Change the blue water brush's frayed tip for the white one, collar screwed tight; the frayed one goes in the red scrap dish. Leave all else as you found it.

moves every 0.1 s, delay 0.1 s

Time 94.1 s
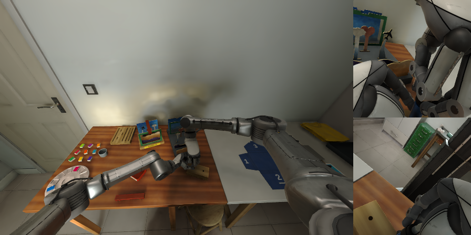C536 R524650353500600500499500400016t516534634i526566635m507567635r489544571e592577333 L523662353579561495493500400003t517462633i518435634m507452568r488453560e406616290

R502499498500555500500t501515495i499492497r500500497 Lt502464482
R501499498500558500500t501514496m500492497r500500497 Lt502464482
R501499498501559501500t501514496r500500497e545497471 Lt503464482
R501499499501558501500t501514496i498493498r500500497 Lt503464482
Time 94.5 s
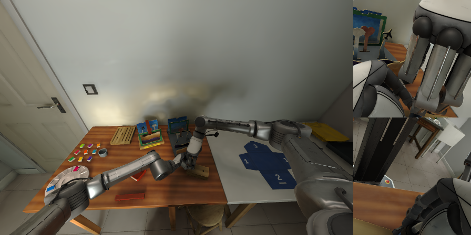C536 R524650353501600500437500422014t516535633i526565635m507566634r489544567e605577326 L523662353579561495493500400003t517462633i518435634m507452568r488453560e405616290

R501499499501557501500t500514495r500501497 Lt503464482
R500500498501555501500t500514496r500501497e532505469 Lt503464482
R499499496501554501500t500514496i499492498r500501497e526532461 Lt503464482
R498499496501554501500t500513496r500501497e516556456 Lt503464482
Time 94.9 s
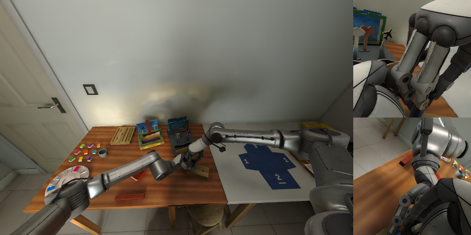C536 R525651353502600500400502492014t516536633i525565635m507566635r489545563e620575314 L523662353579561495493500400003t517462633i518435634m507452568r488453560e405616290

R499499497501556501500t500514495e503567457 Lt503464482
R499499498502557501500t500514495r500501499 Lt503464482i506537479
R499499499502554500500t500514495 Lt503464482
R499499499501547500500t500509498i499495499m500496499 Lt503464482
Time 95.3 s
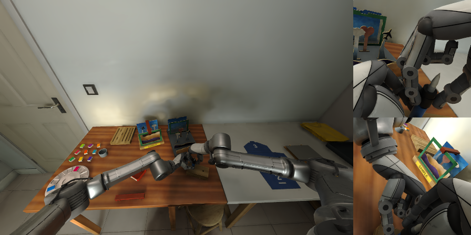C536 R524651352500600499423501564014t516535634i526565635m507566635r489546561e623599298 L523662353579562495493500400003t517462633i518435634m507452568r488453560e405616291

R499499498501535500500t500501500i500499500m500499500 Lt503464482
R499499498501520499500t500499500i500501500m500501500r500499500 Lt503464482
R499499498501501498500 Lt503464482
R500499499501482499500t500499499i500501499m500500499 Lt503464482
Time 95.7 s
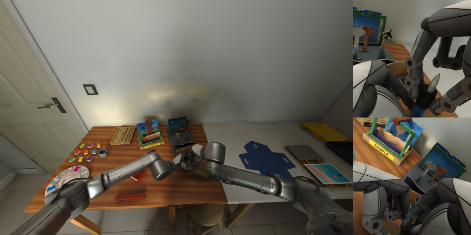C536 R524651352499600500465500594017t516534634i526566636m507568635r489546560e614615293 L523662353579561495493500400003t517462633i518435634m507452568r488453560e405616291

R500499499500466499500t500499500m500501500 Lt503464482
R500499499500454500500t499496500i500503500m500504500 Lt503464482
R500499499499446500500t500497500i499503500 Lt503464482
R501499500499443501500i499503500m500503500 Lt503464482
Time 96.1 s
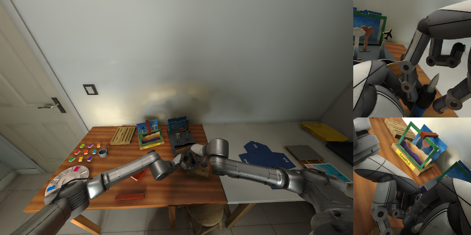C536 R524651352501600500423501564022t515531634i526569635m507570635r489545560e623596300 L523662353579562495493500400003t517462633i518435634m507452568r488453560e405616291

R501498502500445501500i500501500r500500501 Lt503464482
R500497502500447501500i500501500r500499504 Lt503464482
R499496501499445501500i500501500r500499506 Lt503464482
R498496500499442501500t500499501r500499506 Lt503464482
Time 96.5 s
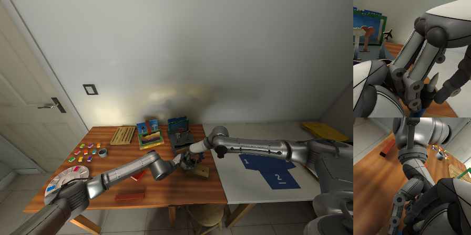C536 R525652353501600501400501500025t515530633i526571635m507572635r489545562e622580311 L523662353579561495493500400003t517462633i518435634m507452568r488453560e405616290

R497496499498441501500 Lt503464482
R497497499499441500500 Lt503464482
R497498499499441499500r500500502 Lt503464482
R497498498499442499500r500499503 Lt503464482
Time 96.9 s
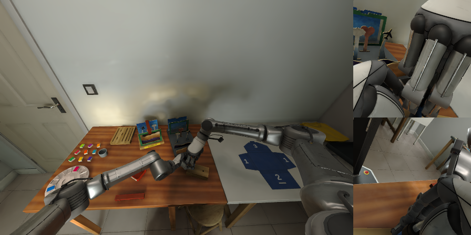C536 R525651353499600501440500420027t515529634i526572635m507572635r489544568e603579327 L523662353579561495493500400003t517462633i518435634m507452568r488453560e405616290

R497498498499445499500 Lt503464482
R497498499500451499500t500502500i500499500m500499500r500500502e459497520 Lt503464482
R498499499500463499500t501505500i500496500m500496500 Lt503464482
R499498499500475499500t501505500i500496500 Lt503464482
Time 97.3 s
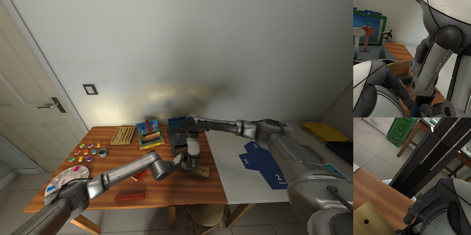C536 R524651353499600500502500400026t515530634i526572635m507572635r489543571e591579333 L523662353579561495493500400003t517462633i518435634m507452568r488453560e406616290

R499499498500487499500t501505500i500496500m500496500 Lt503464482
R500499498501497499500t500501500i500499500m500499500 Lt503464482
R500499498500508499500t500507498i499497499m500497499r500500498 Lt503464482
R500499499500519500500t501514495i499494498m499494497r500500497 Lt503464482
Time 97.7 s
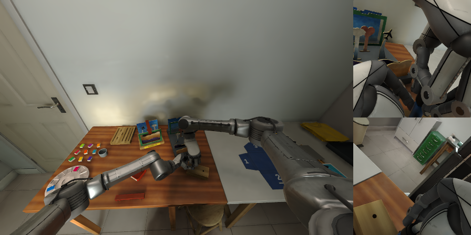C536 R524650353500600500524500403018t516534635i526568635m507568635r489544571e586578335 L523662353579561495493500400003t517462633i518435634m507452568r488453560e405616290

R500499499500532500500t501517494i499493498m499493497r500500497 Lt503464482
R501499499500543500500t501515495r500500497 Lt503464482
R501499498500552500500t501514496i499492498m500493498r500500497e537500482 Lt504464482i507537479
R501499498500557501500t501514496r500500497 L500499499t504464482
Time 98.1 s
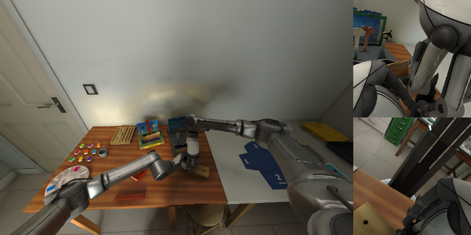C536 R524651353501600500483500402014t516537633i526567635m506567634r489544568e594579332 L523661353579561495493500400003t517462633i518435634m507452568r488453560e405616290

R501499498500558501500t501514496r500500497 Lt503464482
R501499498500559501500t501515495r500501497 Lt503464482
R501499498501559500500t501515495r500501497 Lt503464482
R501499498501558500500t501515495r500501497 Lt503464482
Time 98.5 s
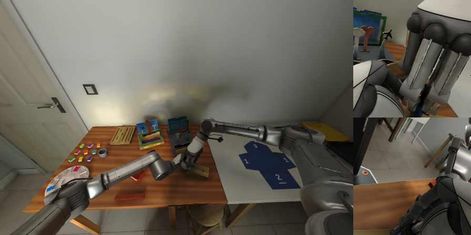C536 R524651353501600499416501445014t516536634i526566635m506567635r489544564e612578321 L523662353579561495493500400003t517462633i517435634m507452568r488453560e405616290

R499499497501556501500t500515495r500501498e529521462 Lt503464482
R498499496501556502500t500515495e519551454 Lt503464482
R499500496502557501500t500515495r500502499e506566453 Lt503464482
R499500497502558500500t500515495e491567460 Lt503464481
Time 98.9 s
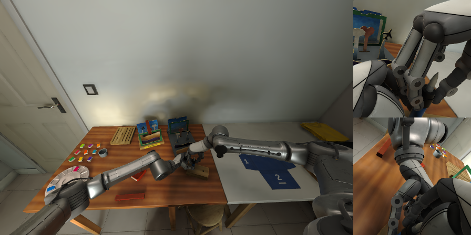C536 R524651352501600499403501523014t516536634i526566635m506567635r489545561e624587306 L523662353579561495493500400003t517462633i517435634m507452568r488453560e405616290

R498499499502555500500t500515495 Lt503463481
R498499499502550500500t500511496i499495498m500495498 Lt503463481
R499499498501539500500t500504499i500498499m500498499 Lt503464482
R499499498501527499500t500499500i500501500m500501500 Lt503464482
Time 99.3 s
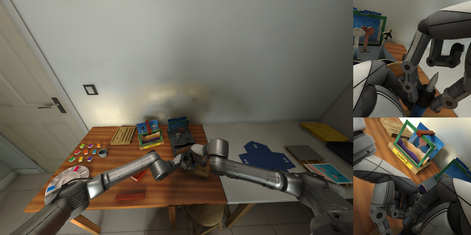C536 R524651353499600499446500584014t516536634i526566635m507567635r489547560e617612293 L523662353579561495493500400003t517462633i517435634m507452568r488453560e405616291

R500499498501514499500 Lt503464482
Rt500499500i500501500 Lt503464481
Rt500499500m500501500 Lt503464482
R499499499t500497500i500503500m500503500 Lt503464482
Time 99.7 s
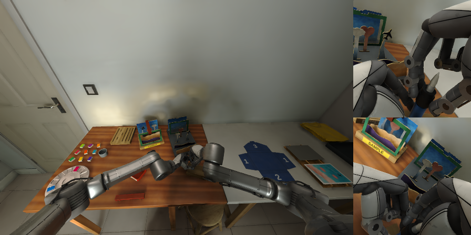C536 R524651352499600500469500595018t516535634i526568635m507569635r489547560e611619290 L523662353579561495493500400003t517463633i517435634m507452568r488453560e406616291

Rt499497500i500504500m500504500 Lt503464482
Rm500502500 Lt503464482
R499499499500499499500t500498500i500501500r500498504 Lt503464482
R500499499500492499500t500498500i499500500r500497507 Lt503464482
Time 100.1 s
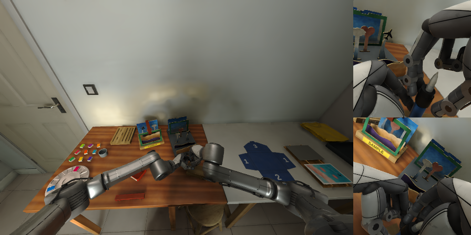C536 R524651352500600500469500595025t515532634i526572635m507572635r489547560e611619291 L523662353579561495493500400003t517462633i517435634m507452568r488453560e405616291

R500499499500482500500r500497507 Lt503464482
R500499499500469500500t500498500r500499506 Lt503464482
R500499499500458500500r500500504 Lt503464482
R500499500499449501500r500500503 Lt503464482
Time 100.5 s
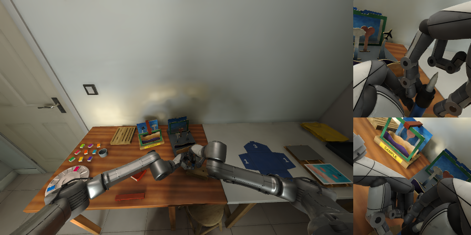C536 R524651352501600500446500584026t515530634i525572635m507572635r489544568e617613292 L523662353579561495493500400003t517462633i517435634m507452568r488453560e405616291

R500498500499444501500 Lt503464482
R501497501500443501500 Lt503464482
R501497502500444501500e490452540 Lt503464482
R500497502499444501500 Lt503464482
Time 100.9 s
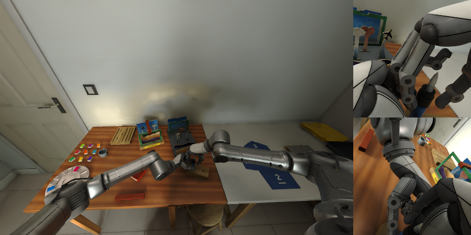C536 R524652352502600500403501524027t515529634i525572635m507572635r489544571e624588305 L523662353579562495493500400003t517462633i517435634m507452568r488453560e405616290

R498497499498442501500 Lt503464482
R497496499499441501500 Lt503464482
R496497499499441500500 Lt503464482
R497498499499441499500 Lt503464482
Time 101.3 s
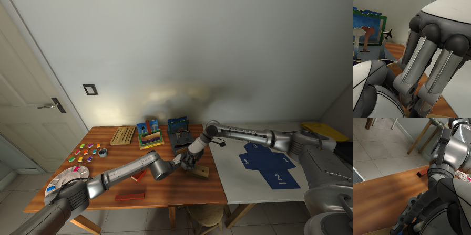C536 R525651353500600501416500446027t515529634i525572635m507572635r489544571e613581319 L523662353579561495493500400003t517462633i517435634m507452568r488453560e405616290

R497498498499441499500 Lt503464482
R498498498499445499500 Lt503464482
R498498498500450499500t500501500m500499500e458497521 Lt503464482
R498498499500460499500t501504500i500496500m500495500e467493517 Lt503464482
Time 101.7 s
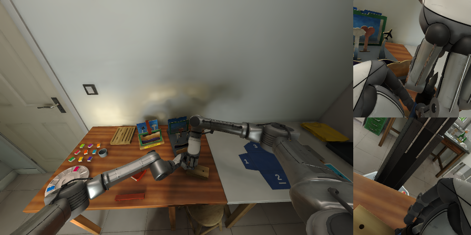C536 R524651353499600500490500400027t515529634i525572635m507572635r489544571e591581332 L523662353579561495493500400003t517462633i517435634m507452568r488453560e406616290

R498498499500472498500e474486515 Lt502464482
R499499499500485498500t501504500i500496500m500495500 Lt502464482
R500499499500495499500t500503500i500496500m500497500 Lt502464482
R500500498500506500500t500503500 Lt502464482
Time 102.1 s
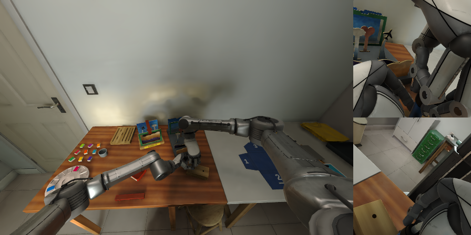C536 R524651353500600500524500403019t516533634i525568635m507567635r489544571e586577336 L523662353579561495493500400003t517462633i517435634m507452568r488453560e406616290

R500499498500516500500t500501500i500500499 Lt502464482
R500499499500530500500t500507498i500498499m500496498r500500498e516499494 Lt502464482
R501499499500542500500t501512496i499496498m500494497r500500497e527504487 Lt502464482
R501499499500551500500t501514496i499494499m500493497r500500497 Lt502464482
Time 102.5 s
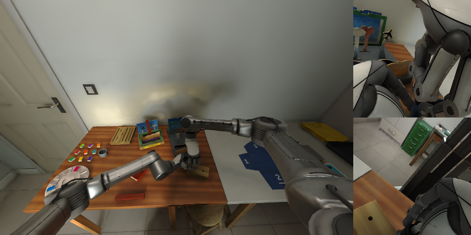C536 R524651353500600500502500400016t516534634i526566635m507566635r489544571e590577334 L523662353579561495493500400003t517462633i517435634m507452568r488453560e406616290

R502499498500556501500t501513496r500500497 Lt502464482
R501499498501558501500t501513496i499494498m499492497r500500497 Lt502464482
R501499498501559501500t501513496r500500497 Lt502464482
R501499498500559500500t501513496i499494498r500500497 Lt502464482
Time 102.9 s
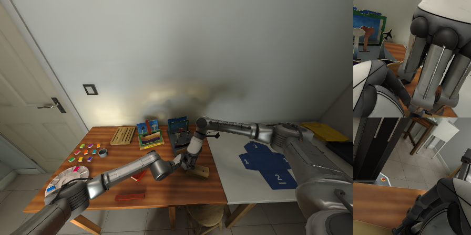C536 R524651353501600500433501426014t516535634i525566635m507566635r489544566e606579325 L523662353579561495493500400003t517462633i517435634m507452568r488453560e405616290

R501500498500559501500t501514496r500501497 Lt502464482
R500500497501557501500t501513496r500501497e531516464 Lt502464482
R499499496501556501500t500513496e522540458 Lt502464482
R498499496501556501500t500513496r500501498e509557457 Lt502464482
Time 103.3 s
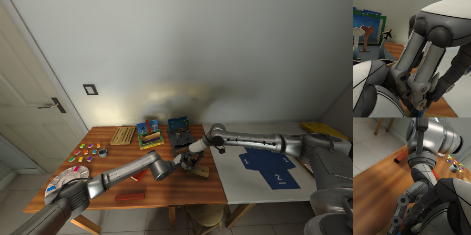C536 R525651353502600499400502500014t516536634i526566635m506565635r489545563e622580311 L523662353579561495493500400003t517462633i517435634m507452568r488453560e405616290

R498499497502558501500t500513496e495564460 Lt502464482
R499499498502556500500t500513496r500502499 Lt502463482
R499499498502552500500t500511497i499495499m500494498 Lt502463482
R499499499501541500500t500505499i500498499m500497499r499500500 Lt502463482
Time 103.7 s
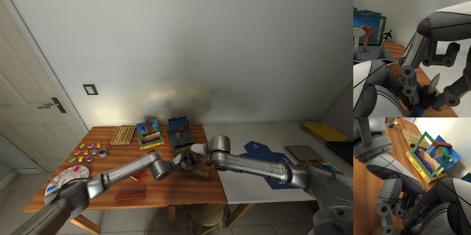C536 R524651352500600499430501571014t516536634i526566635m506565635r489546561e621604296 L523662353579562495493500400003t516463633i517435634m507452568r488453560e405616291

R499499498501529499500t500499500i500500499m500500499r500499500 Lt502463481
R499499499501510499500i500501500m500501500 Lt502463481
R499499499501492499500t500499500 Lt502463481
R501499499501476499500i500501500m500501500 Lt502463481
